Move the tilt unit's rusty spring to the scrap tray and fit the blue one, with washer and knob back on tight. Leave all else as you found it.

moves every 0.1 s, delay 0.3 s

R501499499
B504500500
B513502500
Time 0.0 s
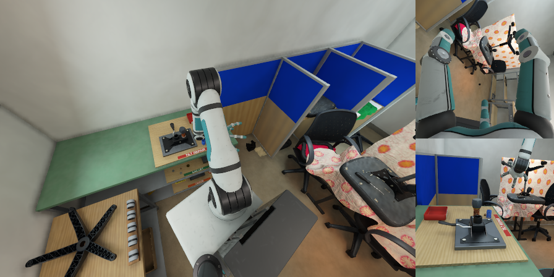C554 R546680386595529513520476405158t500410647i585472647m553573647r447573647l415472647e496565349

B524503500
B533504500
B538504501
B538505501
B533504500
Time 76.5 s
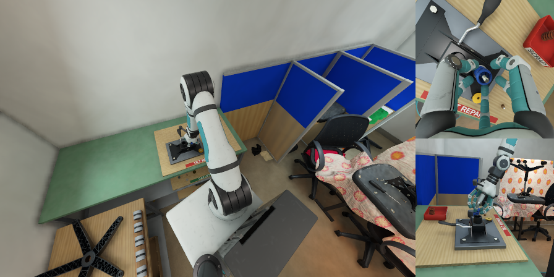C554 R466717409484591539599513510049t500468646i531490646m519526646r481526646l469490646e491566348

R505485497497486492500
R510489494496485492500
R513495491496485492500
R515501489496485493500
R516505489495484493500
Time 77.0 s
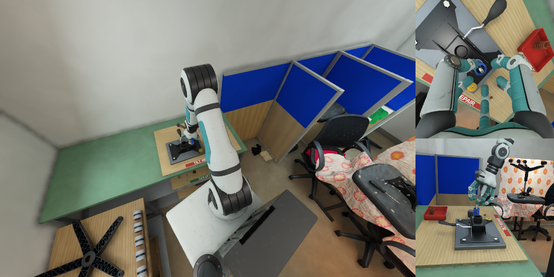C554 R468708408488594532595502531051t500467646i532490646m520527646r480527646l469490646e494559343

R516508490495484493500
R514510491495484493500
R513511491495484494500
R513512491495484495500
R512513491495483495500
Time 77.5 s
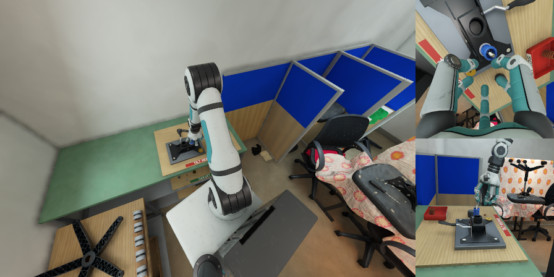C554 R476711402493598521581494558051t500467646i532490646m520527646r480527646l469490646e496560344

R511514493495483495500
R510515493494484496500
R509515494494484497500
R507515495495484497500
R505513496496486498500
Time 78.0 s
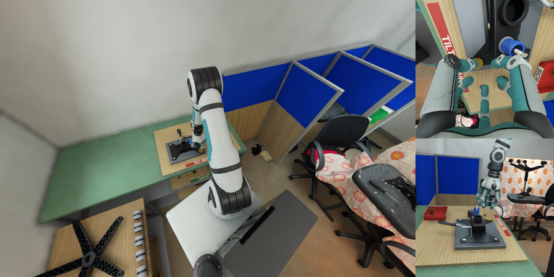C554 R482719398497600509558495581051t500467646i532490646m520527646r480527646l469490646e497565349

R503510498496489499500
R503507498497493499500
R502504499499496499500
hold
R500500499500499500500
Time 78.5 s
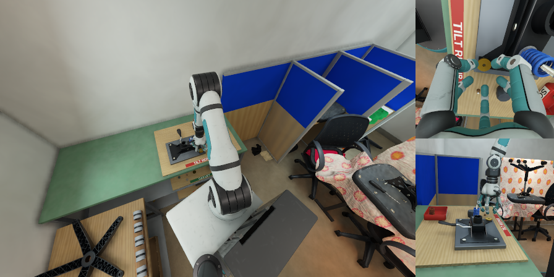C554 R485726396500600500537500593051t500467646i532490646m520527646r480527646l469490646e497571353

hold
hold
hold
R501502499
R500505499
R500511499
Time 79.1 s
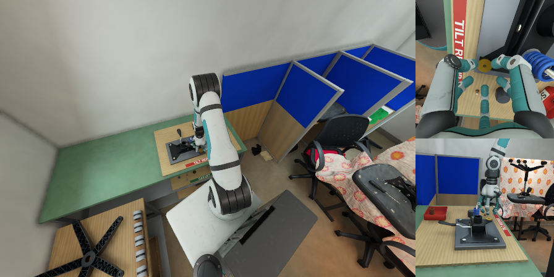C554 R485727396500600500535500594051t500467646i532490646m520527646r480527646l469490646e497572354

R500516499
R500517499
R500515500
R501511499
R501507499
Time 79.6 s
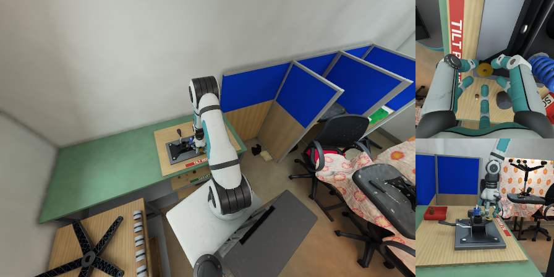C554 R485734396500600500535500594051t500467646i532490646m520527646r480527646l469490646e496577357

hold
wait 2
Rt500502500i497501500m498498500r502498500l503501500
Rt500506500i494502500m496495500r504495500l506502500
Rt500509500i491503500m495493500r505492500l509503500
Rt500503500i498501500m499498500r501498500l502501500
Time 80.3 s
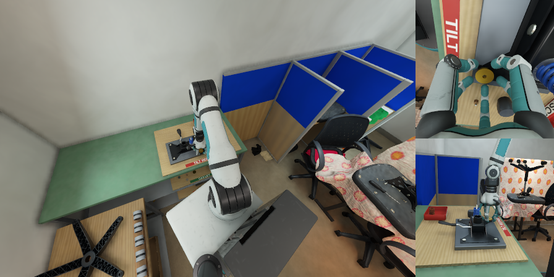C554 R485737396500600500535500594050t500468646i531490646m519527646r481527646l469490646e496580358

Rt500504498i493502497m496494497r504494497l507502497
Rt500509496i486505493m491488493r509488493l515505493
Rt500515493i478507489m486482489r513482489l522507489
hold
R501497499i481506490l521506489
